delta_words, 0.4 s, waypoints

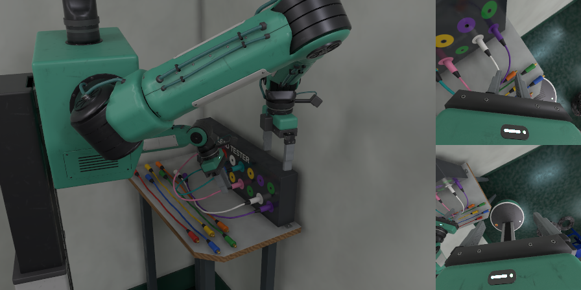R 150 518 1049, 0 100 0, 31 0 -95, 110. L 25 781 1340, 41 91 -10, -24 0 -97, 30. Base. Camera 1738, 0 42 91, 100 0 0

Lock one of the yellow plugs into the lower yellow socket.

R right 0 L left 44 down 45 near 29 cw 29 B500500500
